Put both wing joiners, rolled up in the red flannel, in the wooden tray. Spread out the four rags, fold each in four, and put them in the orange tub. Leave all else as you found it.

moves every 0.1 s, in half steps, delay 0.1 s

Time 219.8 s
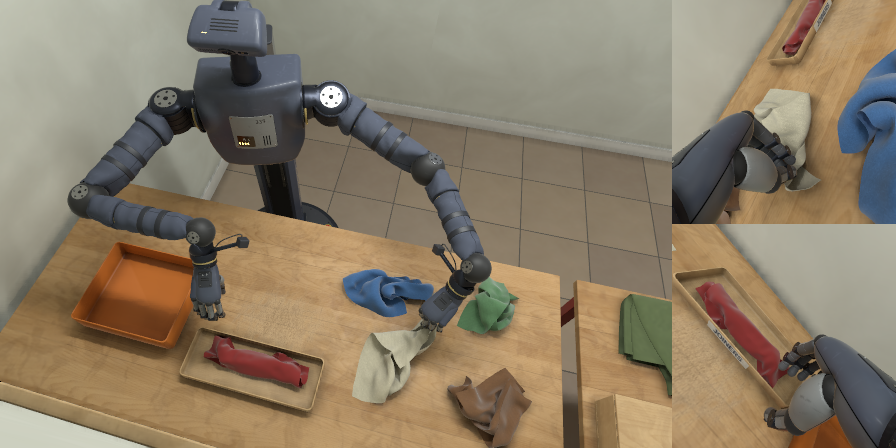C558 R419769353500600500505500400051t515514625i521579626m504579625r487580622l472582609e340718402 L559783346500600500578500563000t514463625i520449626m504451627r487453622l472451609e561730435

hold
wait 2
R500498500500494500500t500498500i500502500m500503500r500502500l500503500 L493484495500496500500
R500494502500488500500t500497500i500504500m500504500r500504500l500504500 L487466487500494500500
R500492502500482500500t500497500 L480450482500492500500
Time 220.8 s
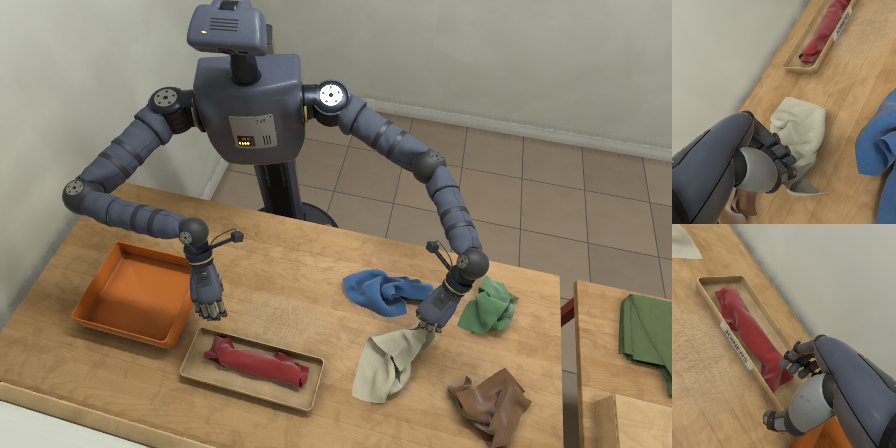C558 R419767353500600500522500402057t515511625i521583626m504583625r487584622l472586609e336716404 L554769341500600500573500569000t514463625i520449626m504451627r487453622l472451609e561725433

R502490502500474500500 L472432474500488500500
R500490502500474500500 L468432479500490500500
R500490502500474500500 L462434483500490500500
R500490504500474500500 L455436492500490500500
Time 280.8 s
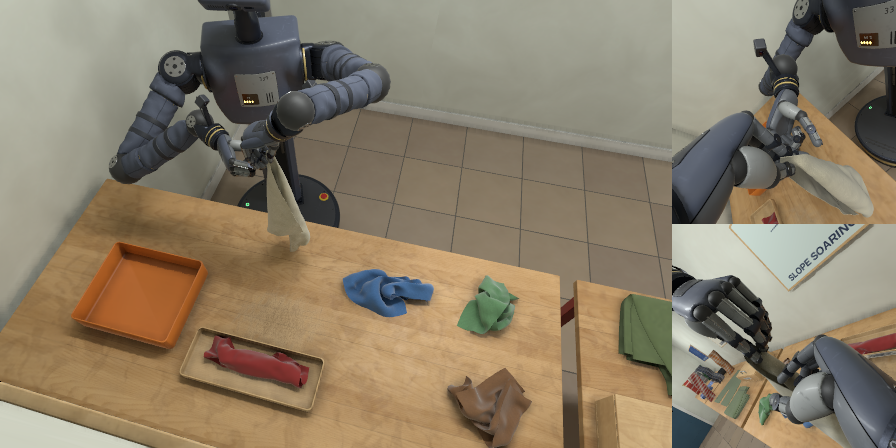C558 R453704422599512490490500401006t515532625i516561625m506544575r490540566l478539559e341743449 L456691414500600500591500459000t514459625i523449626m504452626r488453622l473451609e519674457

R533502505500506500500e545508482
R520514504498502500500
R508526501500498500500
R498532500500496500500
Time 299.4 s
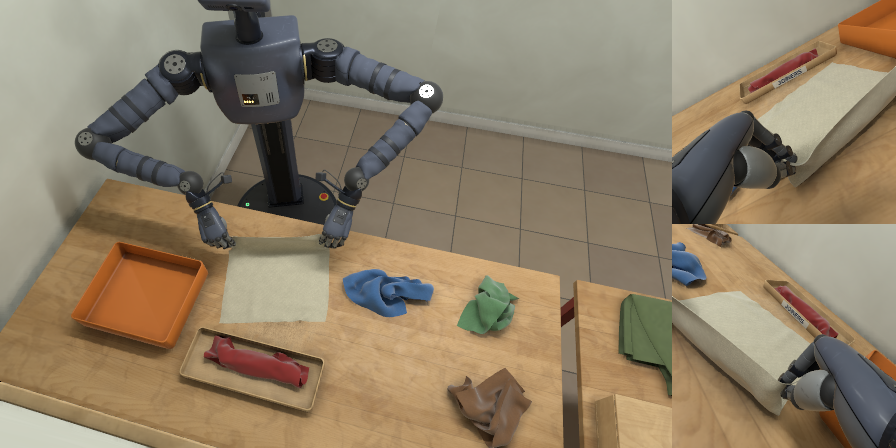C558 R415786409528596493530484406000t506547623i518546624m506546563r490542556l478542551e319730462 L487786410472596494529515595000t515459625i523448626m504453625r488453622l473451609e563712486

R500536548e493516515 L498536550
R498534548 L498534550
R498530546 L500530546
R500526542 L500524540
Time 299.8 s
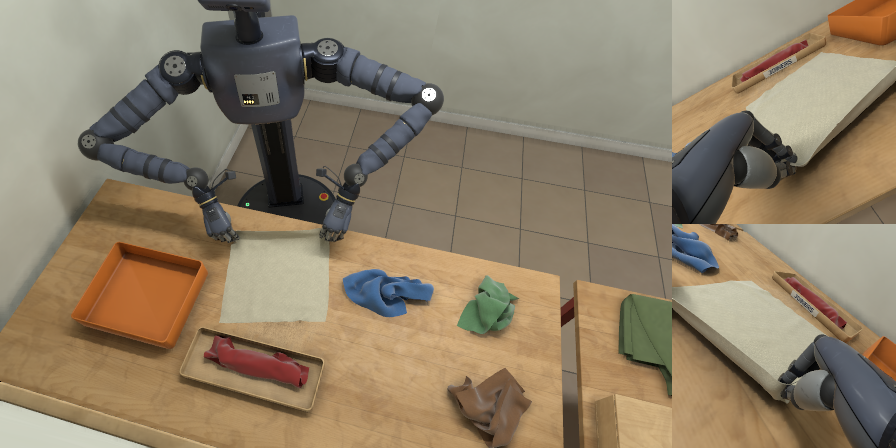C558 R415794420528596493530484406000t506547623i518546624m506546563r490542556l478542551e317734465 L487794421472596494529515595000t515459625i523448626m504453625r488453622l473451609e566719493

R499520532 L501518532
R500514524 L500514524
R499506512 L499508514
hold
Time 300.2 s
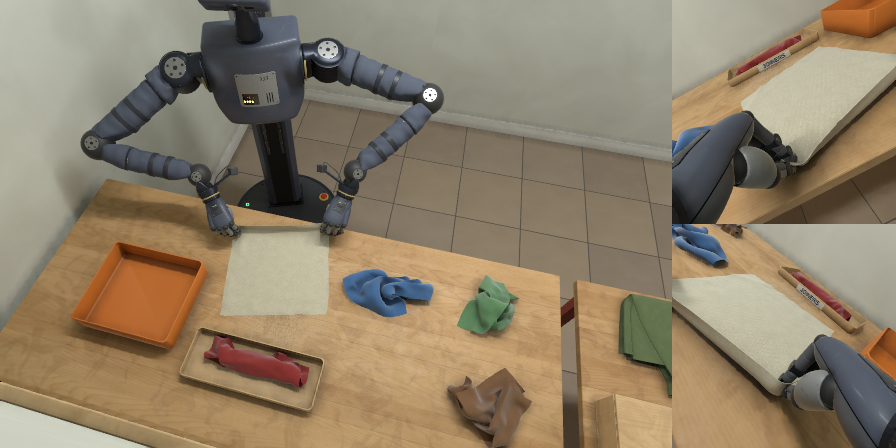C558 R415799427528596493530484406000t506547623i518546624m506546563r490542556l478542551e316738468 L487798428472596494529515595000t515459625i523448626m504453625r488453622l473451609e567723497

hold
hold
R498500504t510509498i501491496m500499500r500500501 L500500504t501486495i497509497m500502499r500498500l499498500
R499500510t509495501i499505500m500498503r500500503l500499501 L499500508t501500498i498496500m500491500r499488501l498490501e502494502
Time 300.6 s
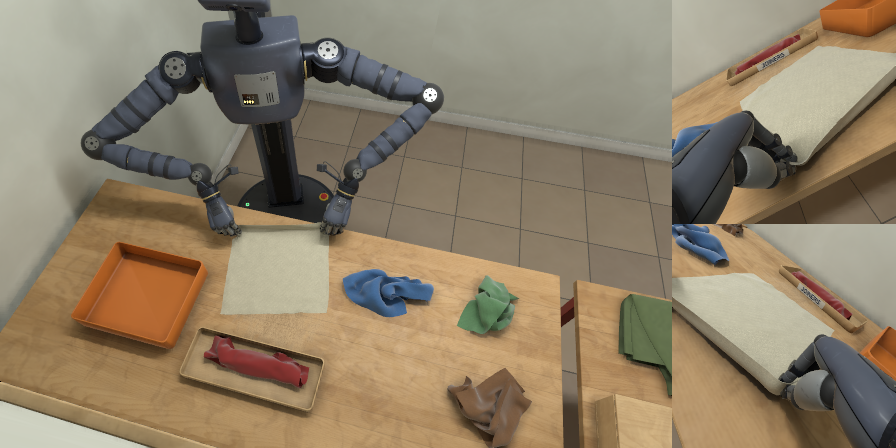C558 R415799427528596493530484406000t506547623i518546624m506546563r490542556l478542551e316738469 L487798429472596494529515595000t515459625i523448626m504453625r488453622l473451609e567723498

R499496514t508480502i498520502m500498508r500498508l501499504 L499496512t500515500i499484500m500481501r499479501l498479501
R499494516t507474502i497526502m500499506r500499506l501498505 L499492514t500520499i500481499m501478500r500478500l500480500
R499490514t510474501i498527501m500500503r500499503 L499490516t500518500i500482498l501488499
R499486512t504488500i499512500m500500502r500500502 L499486514t500509500i500491499m500491500l501492499
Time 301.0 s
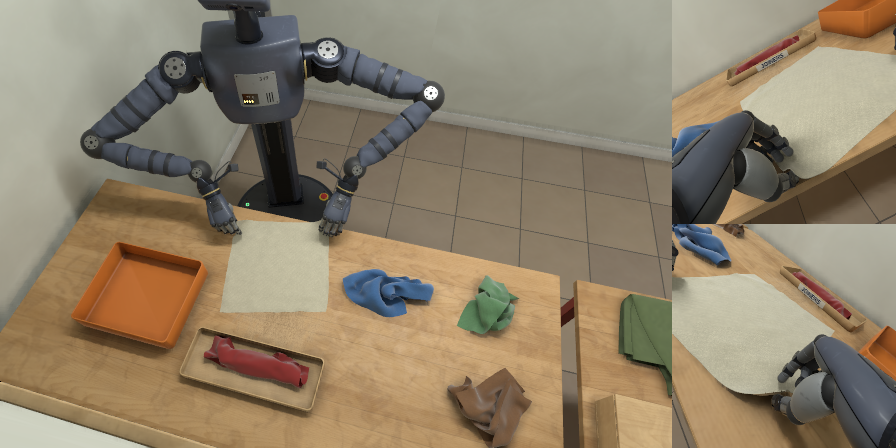C558 R415798430528596493530484406013t512527625i515567626m506544570r490541563l479540556e316738470 L487797432472596494529515595025t515474624i521433626m504433626r487431622l471431610e568722499

R501482508t502497500i500503500m500500502r500500502l500500502 L501484508m500496500l501496500
R500482504i500498500m500500504r500500502 L500482502l501497500
R502480500m500500502r500500502l500500502 L500480500
R500480498m500500502 L500480500
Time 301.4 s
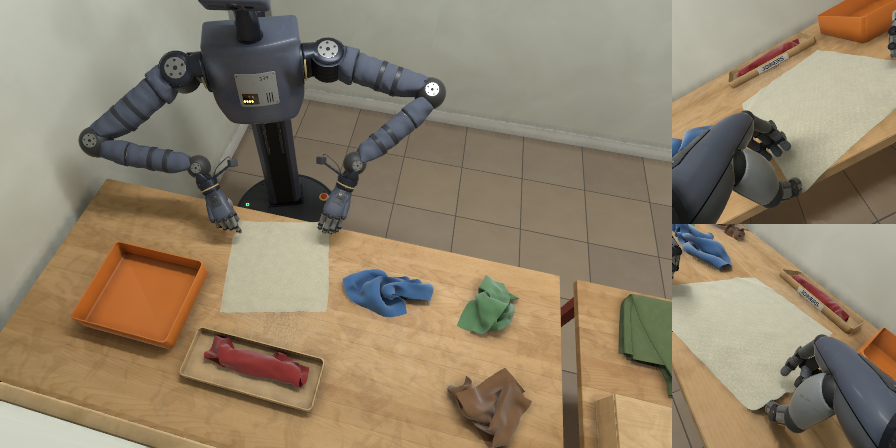C558 R415794432528596493530485406023t516520624i515573625m506544573r490541565l478540558e315737470 L487794433472596494529515595037t515479625i521428625m504428625r487428622l473425609e569721501

R500480498r500499501 L500482498
R500480498l501499501 L500480498
R500482498 L500482498
R500484498 L500484498
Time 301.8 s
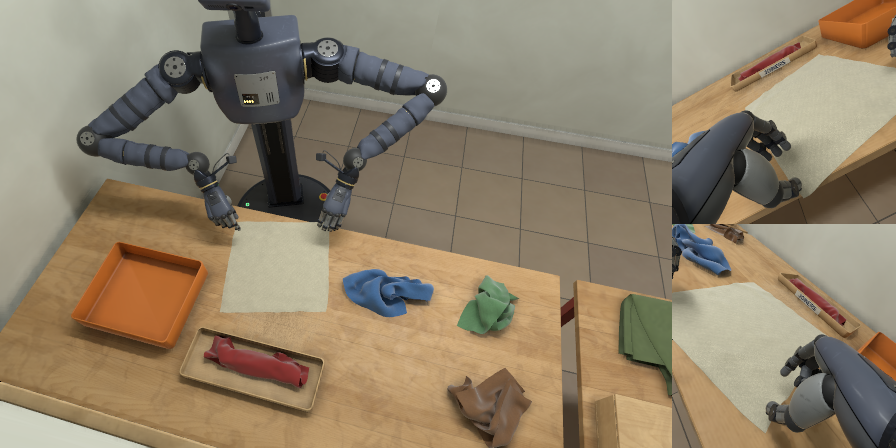C558 R415790431528596493530484406022t516521624i515573625m506544574r490540566l479539559e314735470 L487790433472596494529515595037t515479625i521428625m504428625r487428622l473425609e569718502

R500488500 L500488500
R500492500 L500492500
hold
hold
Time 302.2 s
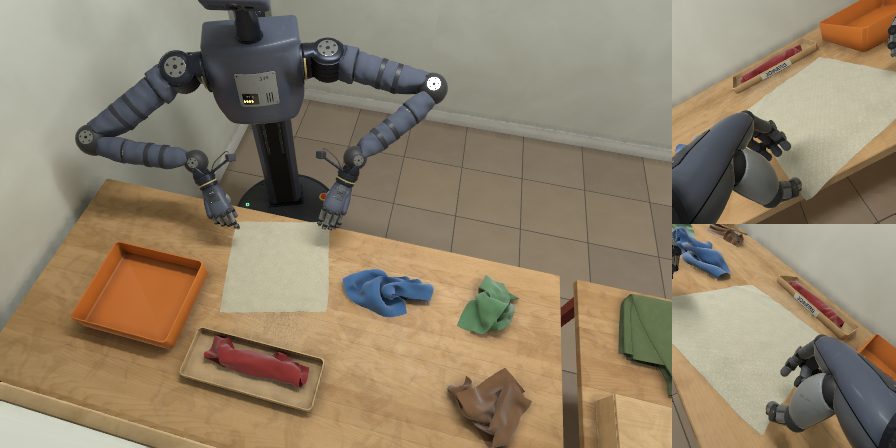C558 R415788431528596493530484406022t516521624i515573625m506544574r490540566l479539559e314734469 L487787433472596494529515595037t515479625i521428625m504428625r487428622l473425609e569717502

hold
R501494490502504504500 L497494490502494496500
R502486482505510510500e519492468 L496488482503490490500
R504482474505514514500 L494482472505488486500
R505480465505516516500 L495480466507484483500
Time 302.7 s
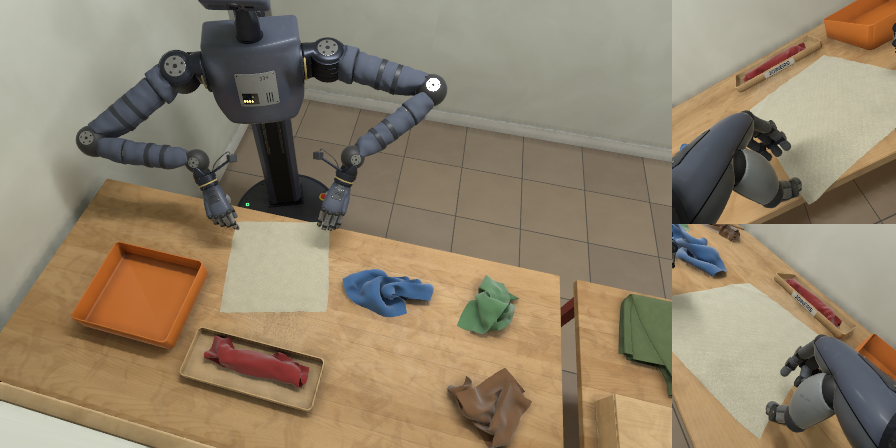C558 R415786429525597494527487405022t516521624i515573625m506544574r490540566l479539559e316733466 L486786431476597494526513596037t515479625i521428625m504428625r487428622l473425609e569717499

R504478457508516517500 L492478459507482483500e472480436
R506476449508518517500 L491478449507480483500
R505480437505520516500 L492482434507480483500
R506484429505518516500 L492486426505482486500
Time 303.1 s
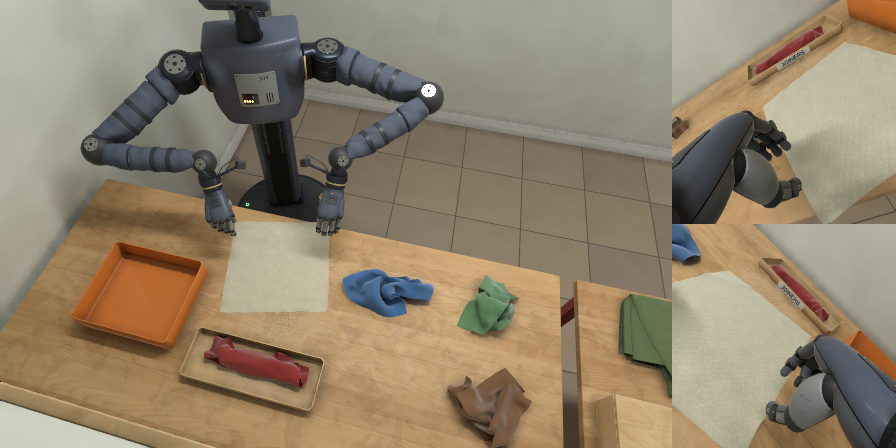C558 R415782421512599496516494401022t516521624i515573625m506544574r490540566l479539559e324731456 L485782422488599496514505599037t515479625i521428625m504428625r487428622l473425609e563714486

R506488431505516514500e544484458 L492490430505484488500
R505490439503514510500 L495490440503486490500
R502494454503510506500 L496492452501490492500
R501494466503508506500 L497494466501492494500e475490472
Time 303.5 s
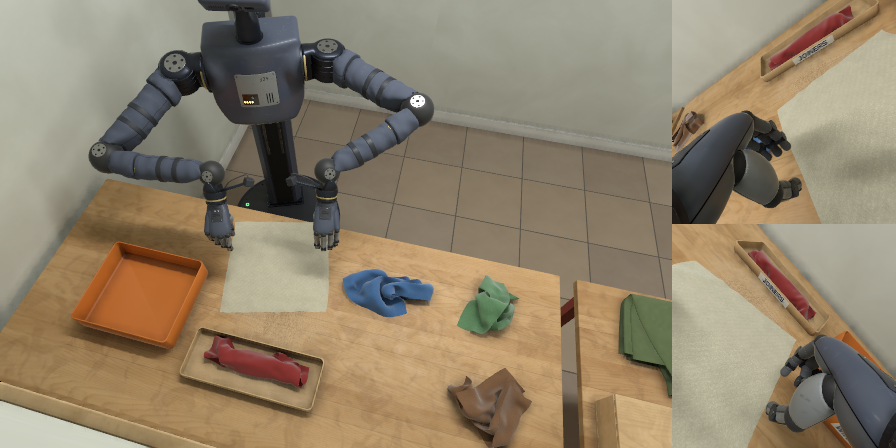C558 R416779406502600499504499400022t516521624i515573625m506544574r490540566l479539559e334729448 L484779407498600500502500600037t515479625i521428625m504428625r487428622l473425609e554712473

R500496482 L496498482e484492483
Le495494494
hold
hold
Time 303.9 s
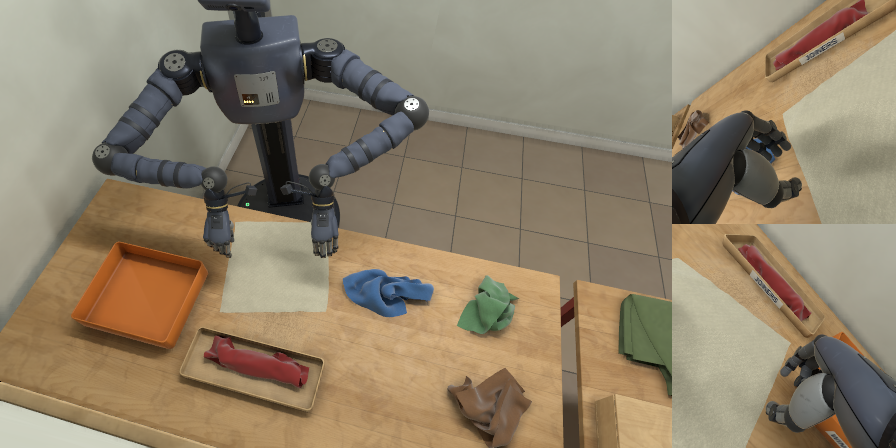C558 R416779402500600501501501400022t516521624i515573625m506544574r490540566l479539559e337728446 L484779402500600501499499600037t515479625i521428625m504428625r487428622l473425609e550710469

hold
Rt499497500i500505501m500500504r500500501
Rt499487502i501513502m499502520r500498512l500499504
Rt499476501i503525501m498523542r499508537l500501526
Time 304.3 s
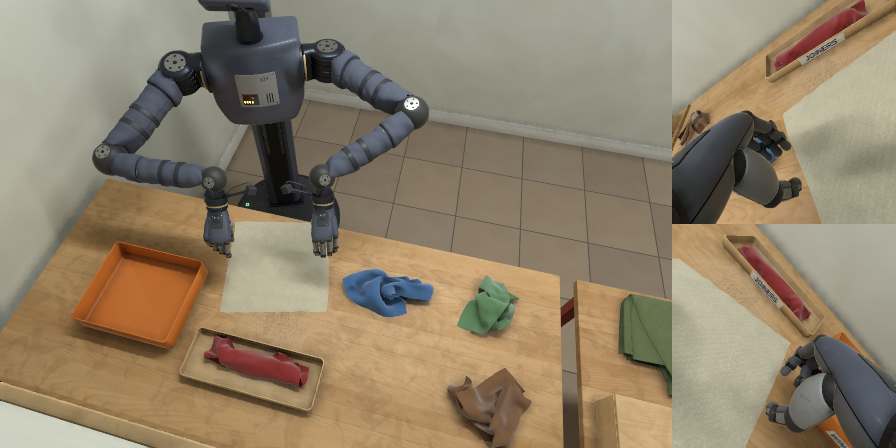C558 R416779402500600500501500400025t515519625i515576626m506543577r490540567l479539560e337728446 L484779403500600500499500600037t515479625i521428625m504428625r487428622l473425609e550710469

Rt500472498i503526498m497555544r496544553l497524546
R500500500t501480497i504517497m499552528r498568539l492559538
Ri504508498m500538508l491563515
Rm501517500r501524500l496540496
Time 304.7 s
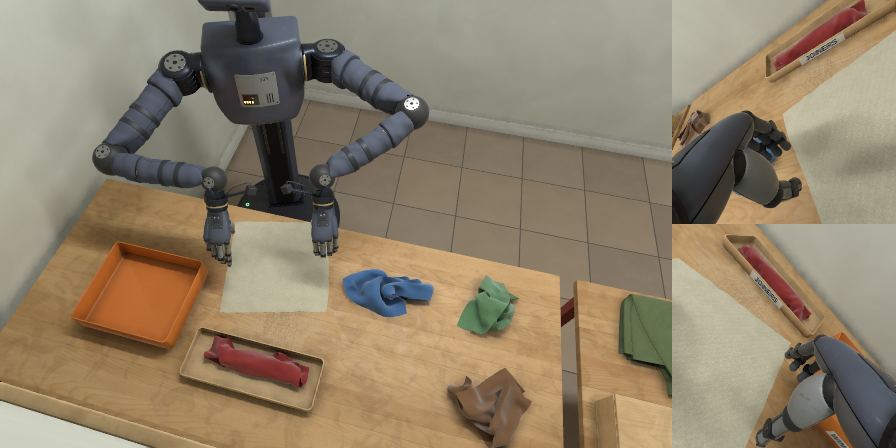C558 R416779402500600500501500400095t515489624i519604625m504595626r487591624l474578609e337728446 L484779403500600500499500600037t515479625i521428625m504428625r487428622l473425609e550710469

Rr500508498l500514495
Rt499504501i500496501m500496499r500498499l502492503 Lt500501500i500499500m500499500r500499500l500499500
R500508500t500512501i500488501m500489500r500490499l501493504 L500506498
R498516498t500516501i500487501m500488500r500488500l500494503 L500514498r500499500
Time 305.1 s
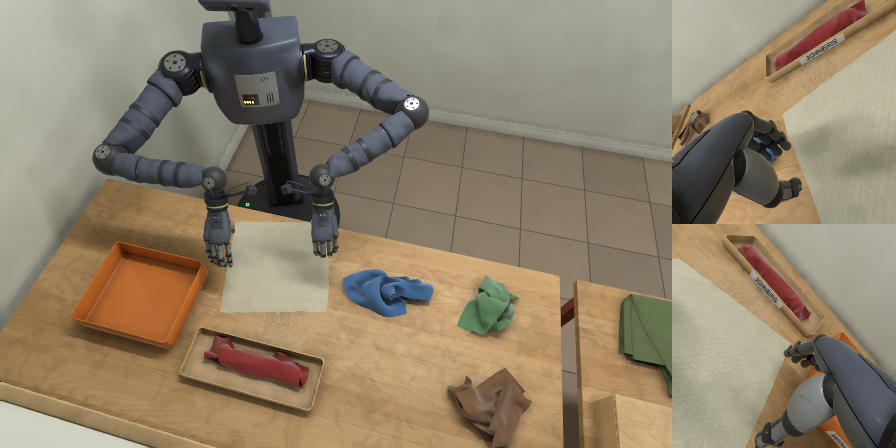C558 R416779402500600500501500400096t515490624i521602625m504602625r488603622l472597606e337728446 L484779403500600500499500600037t515479625i521427625m504427625r487427622l473425609e550710469

R498524496t500513500i500489500m500488500r500488500l500493503 L502524496500502500500
R498526496498502500500t500512500i500489500m500488500r500488500l500489503 L501528494
R498530498t500513500i500489500m500488500r500488500l500489502 L501530494
R496532496t500513500i500489500m500488500r500488500l500489500 L499532494
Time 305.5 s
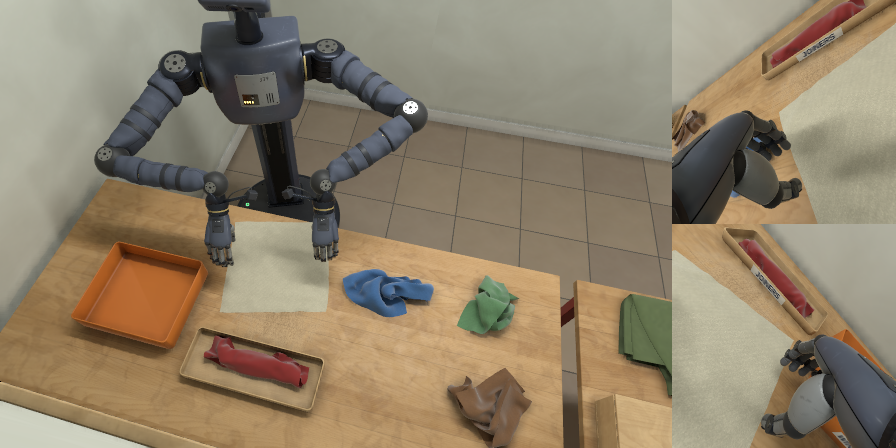C558 R416784401500600500500500400063t515508624i521586626m504586625r488586621l472586610e337731446 L484784401500600500500500600038t515480625i521427625m504427625r487426622l473424609e550713469

R496534496t500505500m500493500r500493500l500495499 L499532494
R496532496t500503500i500498500m500499500r500495500l500496499e500508504 L499532494500502500500
R496528496i500496500m500497500r500497500l500498500e500508504 L499528494
R498524496500502498500t500503500i500496500m500496500r500497500l500497500e500510504 L500524496
